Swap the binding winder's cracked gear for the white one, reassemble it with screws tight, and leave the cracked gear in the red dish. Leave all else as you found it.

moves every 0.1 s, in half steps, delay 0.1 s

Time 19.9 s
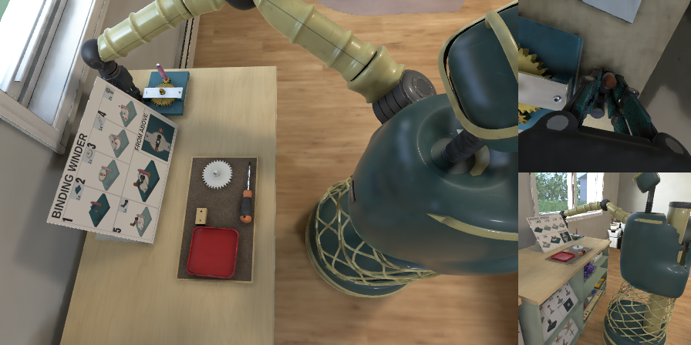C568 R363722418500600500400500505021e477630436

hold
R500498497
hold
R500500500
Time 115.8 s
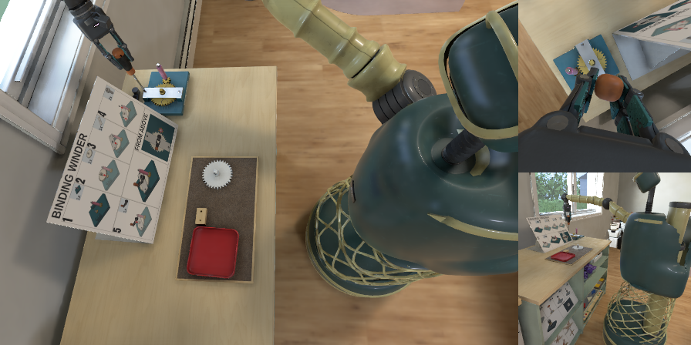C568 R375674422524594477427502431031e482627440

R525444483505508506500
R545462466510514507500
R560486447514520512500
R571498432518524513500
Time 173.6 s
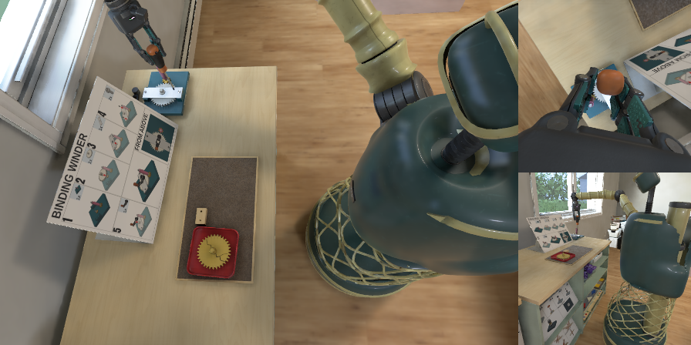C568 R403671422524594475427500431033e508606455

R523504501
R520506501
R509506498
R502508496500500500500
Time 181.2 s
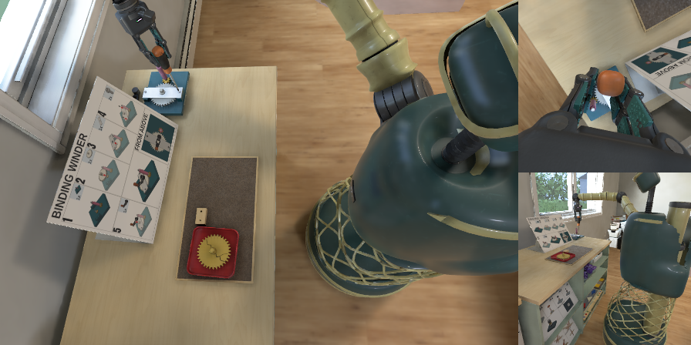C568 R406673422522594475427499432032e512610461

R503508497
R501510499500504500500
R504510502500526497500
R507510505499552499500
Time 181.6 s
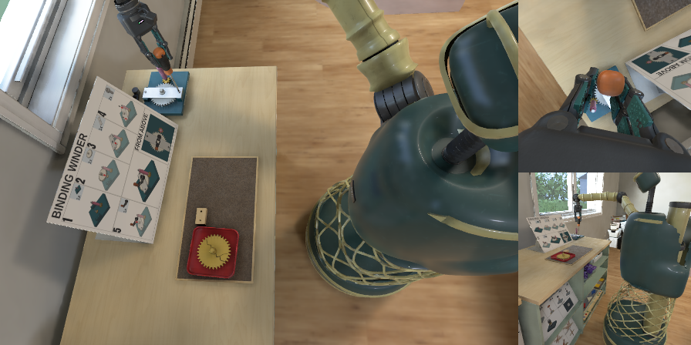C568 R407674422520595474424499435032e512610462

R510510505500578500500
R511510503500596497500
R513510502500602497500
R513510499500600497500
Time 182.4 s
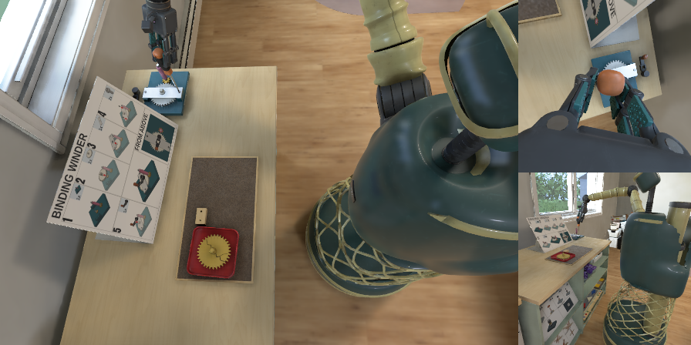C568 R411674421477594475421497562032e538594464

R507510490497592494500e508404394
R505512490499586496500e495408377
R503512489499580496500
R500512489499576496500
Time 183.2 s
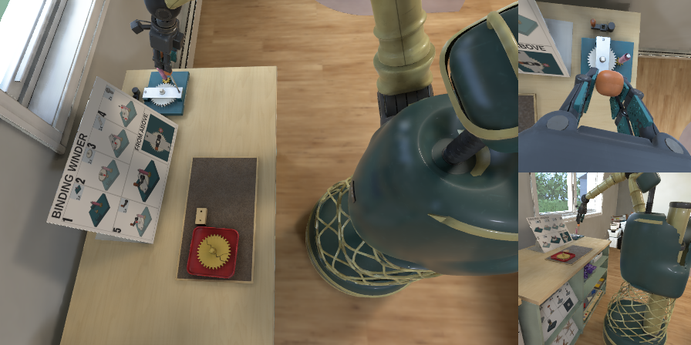C568 R412674418468594511534500594032e536560411

R493512493500586497500e438502345
R490512493500594497500e428520349
R489512497499604496500e417538351
R486512497500610497500e411554365
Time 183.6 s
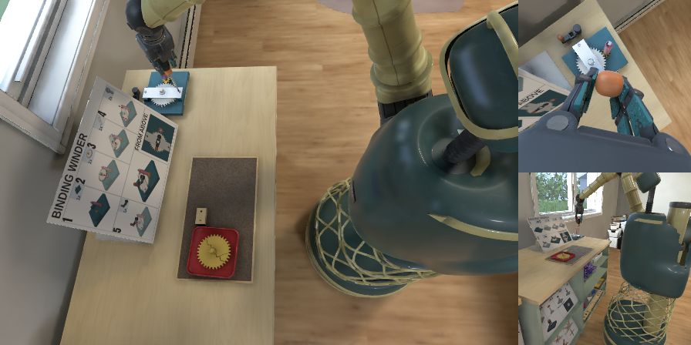C568 R411674416483594528586501552032e524559378

R487512498500610497500e409564393
R487512501500610497500e411570424
R487510504499610499500e417572454
R488510508500610500500e423570479
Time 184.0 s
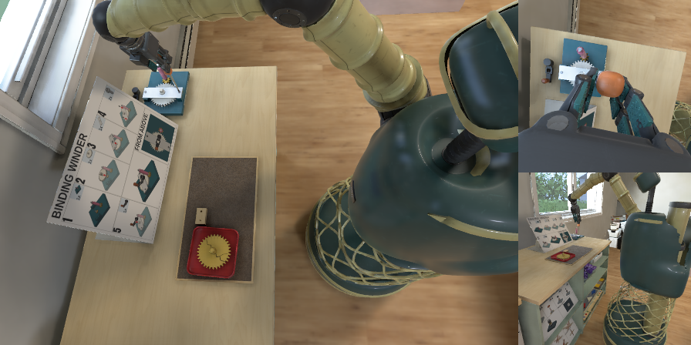C568 R408674416511594531596499471032e506572355

R490510509500610500500e431562499
R495498507501578501500
R497482503501532501500
R504476496501486501500
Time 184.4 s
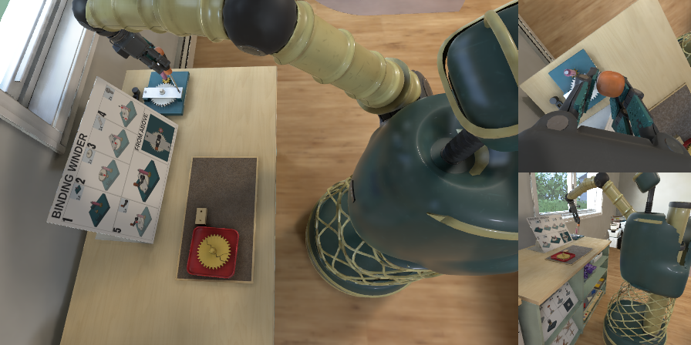C568 R406674418528594518560498420032e492584353

R509482492501452501500
R510492493501424501500
R509496495500404500500
R510498496500392500500e575436528
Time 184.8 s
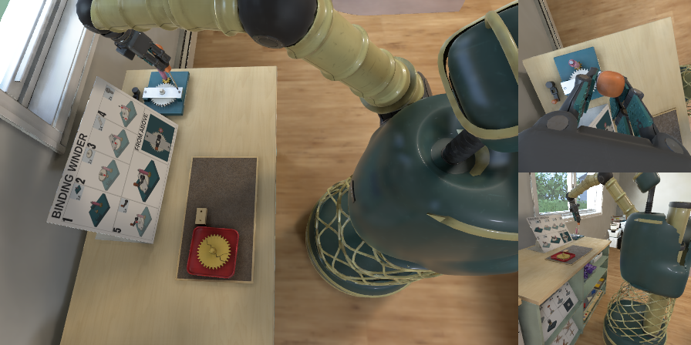C568 R407671417517594528587499451032e499578351

R511498498500390500500e583432554
R510498499500390500500e583436581
R508498500500388500500e582442612
R506498503499394501500
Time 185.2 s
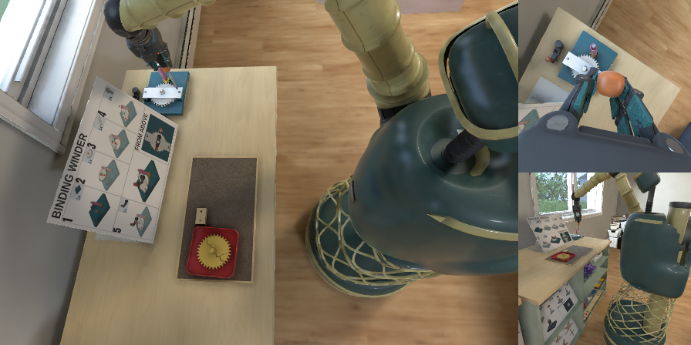C568 R409671416491594532595498532032e516564362

R505498506497402500500
R504500507499410499500
R504500507500416500500
R502498509500420500500
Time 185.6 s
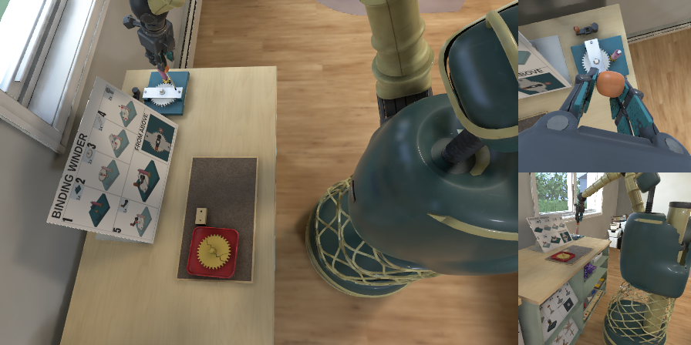C568 R410671417472594517548498588032e530558393

R501500510500422500500e537540667
R498500510497422500500e530556668
R498502510497422500500e521570655
R497500508500420500500e510582643
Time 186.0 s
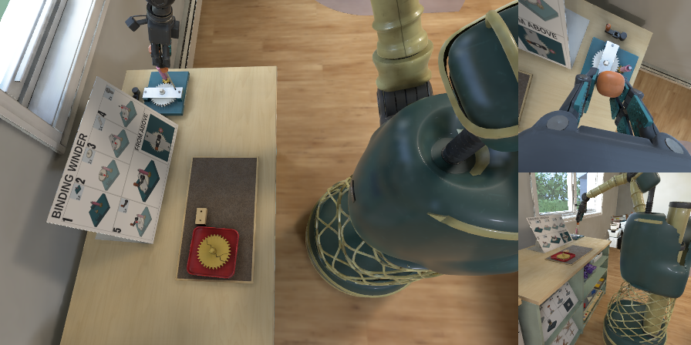C568 R410671419467594497489499599032e539565427

R494500508500416500500
R493500507500414500500
R490502507500408500500
R488500505500402500500
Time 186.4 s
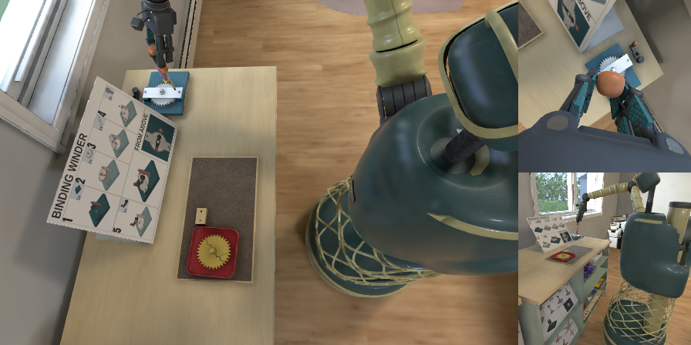C568 R409671421474594481438499578032e539584455

R487500504500400500500
R487500501500400500500
R486500497500398500500
R486500494500396500500
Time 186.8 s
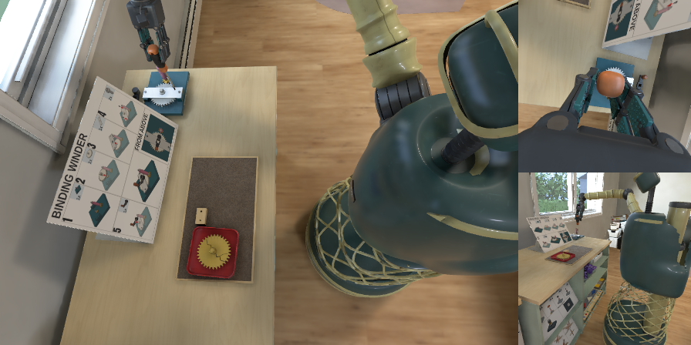C568 R406671422497594467400499504032e527601465

R488500492501404499500e427534474
R489500491501420499500
R492500491500442500500
R496498493500464500500
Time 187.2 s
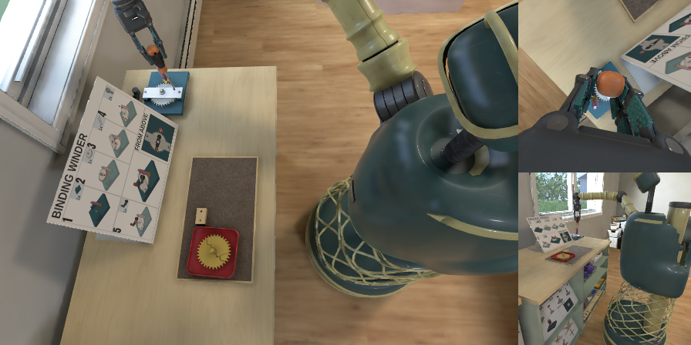C568 R404671422519594472419499441032e513609461

R499498496500482500500
hold
hold
R503500500
R514502503501500501500
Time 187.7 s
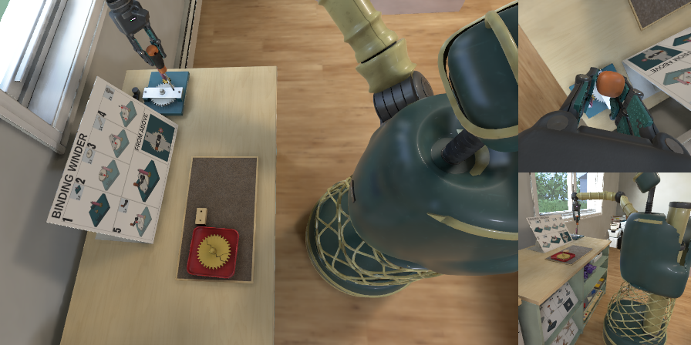C568 R403671421522594475427499432032e509609458

R524506505
R520508504
R508508500
R503508497
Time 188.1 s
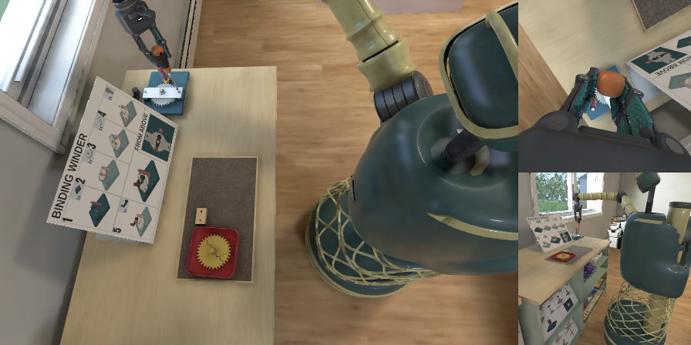C568 R407672422521595475427498432032e512609461

R503508497
R501508499
R501510499500504500500
R504510502501526499500
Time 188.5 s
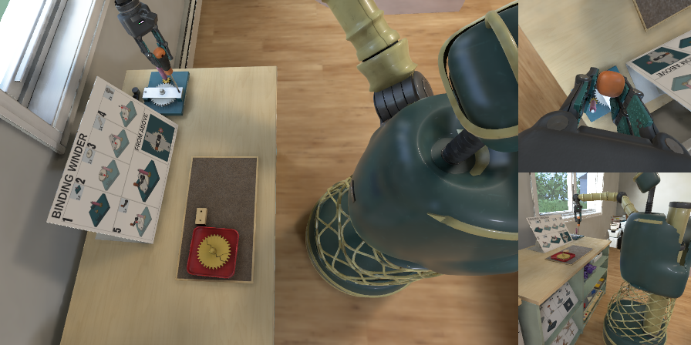C568 R407674422521595475427498432032e513610462

R506510503501552499500
R508510503500576500500
R511510503500594497500e563482529
R513510502500602497500
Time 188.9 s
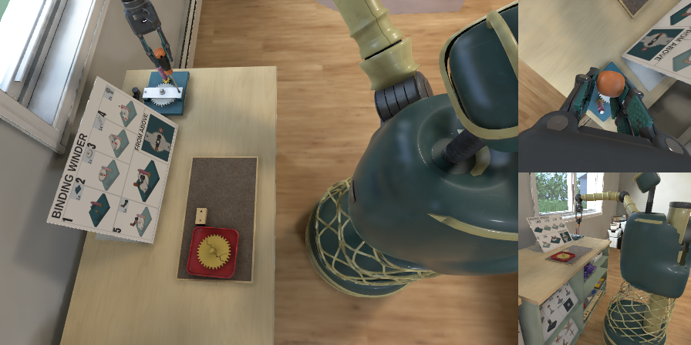C568 R408674422510595469407498462032e520607465

R513510499500602497500
R512510495499600496500
R512510495499600496500
R510510493499600496500
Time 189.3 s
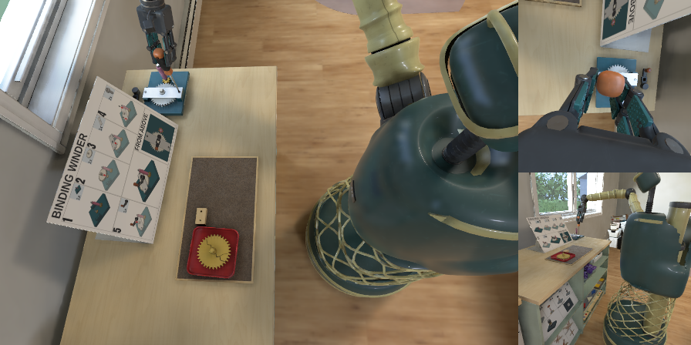C568 R410674422485595471407497537032e534599467

R509510492499598499500e526408419
R506512489499596499500e511404394
R505512490499588496500
R502512490499582496500
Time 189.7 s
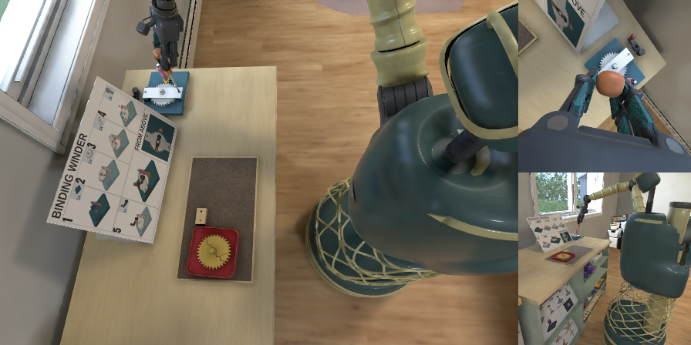C568 R412674420469594487457498590032e541579450

R498512491500580497500
R498512491500580497500
R496512490502580496500
R495512491502582496500e447470337
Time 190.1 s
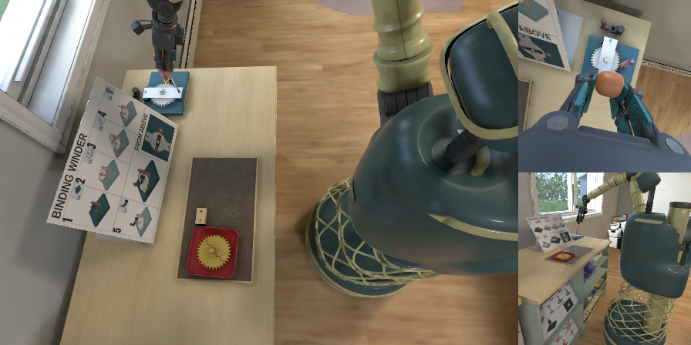C568 R412675418467594505516500599032e537563420

R493512493502586496500e441488339
R495512494502590496500e434504340
R492512494502600496500e424522341
R489512497500608497500
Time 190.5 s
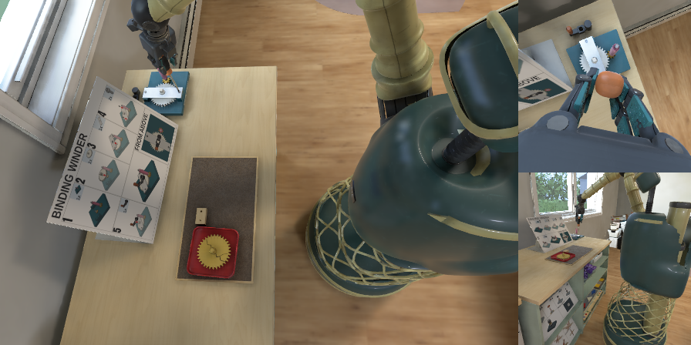C568 R411675417477595523572500569032e526559386

R487512498500610497500
R487512501500610497500
R487510504499612499500e416568436
R488510505500612500500e422566466
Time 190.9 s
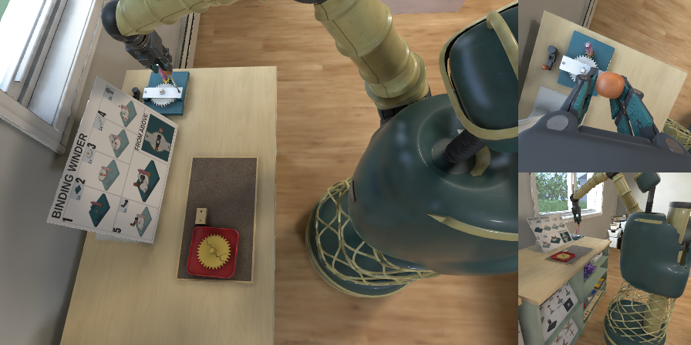C568 R408675416503595532600499494032e509569359

R491510508501610501500
R494504508500600503500
R497490506500560503500
R499476501501512501500
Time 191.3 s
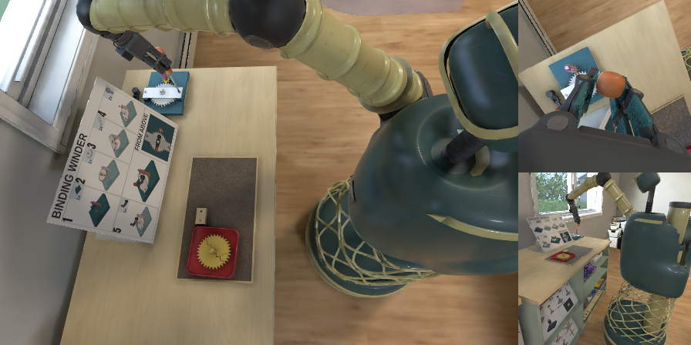C568 R407675417525594522570498429032e494582355

R503474494501470501500
R506486489501440501500
R509496495501416501500
R510498496500398500500e567442520
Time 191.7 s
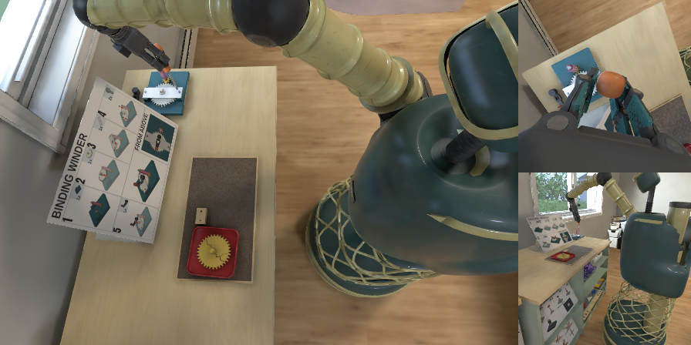C568 R407671417522595523575499434031e498579354

R510498496500390500500e576436544
R509498498500390500500e579436565
R509498498500390500500e580442592
R508498500500390500500e579452618
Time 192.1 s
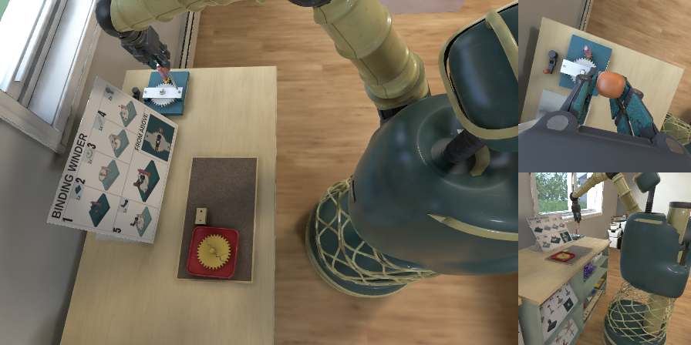C568 R409671417499595532600498509031e513566362

R507498505500398500500
R505498506499406501500
R503500506497412500500
R504500507499418499500e546516662
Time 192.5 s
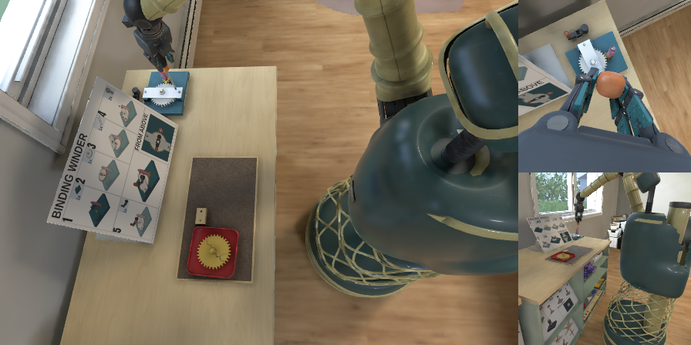C568 R410671417476594522563498577031e529558389

R502500509500420500500
R501500510500422500500
R500500508500422500500
R498502507499420499500
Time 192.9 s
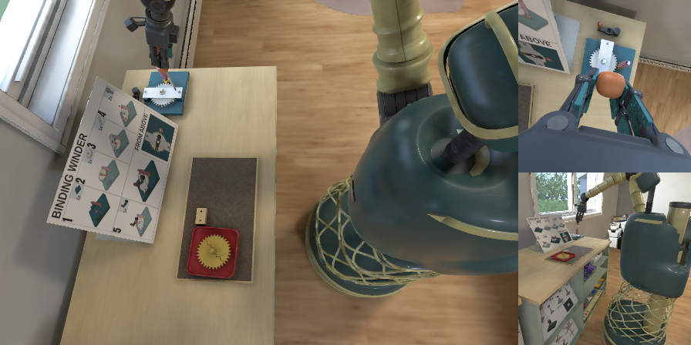C568 R410671419468595504506498600031e538564423

R495502507499416499500
R493500510500414500500
R491500508500410500500e480600608
R491500505500404500500
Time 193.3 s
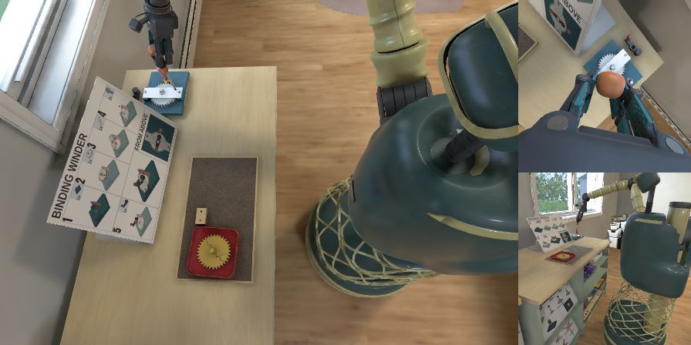C568 R409671420473595484445498584031e539581452

R488500505500400500500
R487500501499400499500
R487500498499398499500
R487500498500396500500
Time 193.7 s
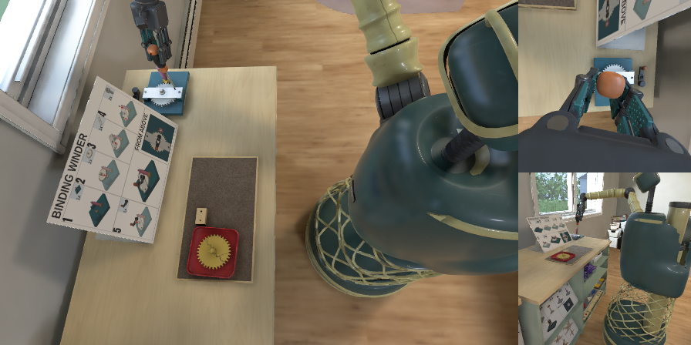C568 R408671422488595470406499533031e529600465

R487500495500398500500
R489500491500412500500
R491500490500432500500e451520477
R495498494501454501500e467514485
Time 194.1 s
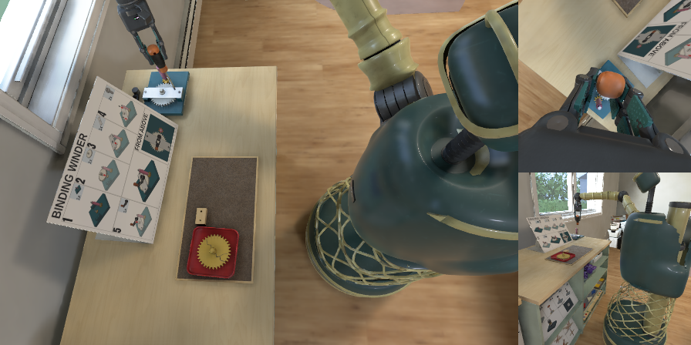C568 R405671422515594471413499451031e514608461

R497500497501472501500
R500498497500488500500
hold
hold
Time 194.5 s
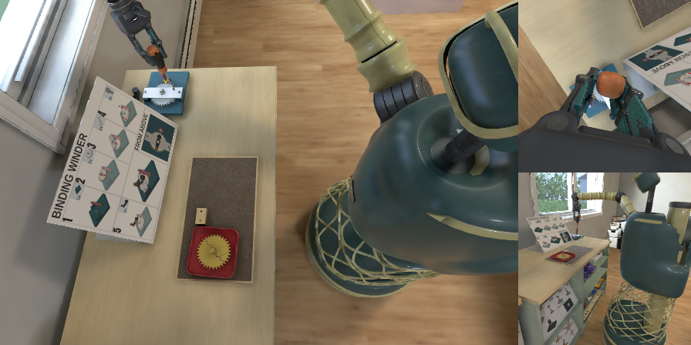C568 R404671421521595475427498432031e510610459

hold
hold
R514504503
R522510507501500501500
R518510505
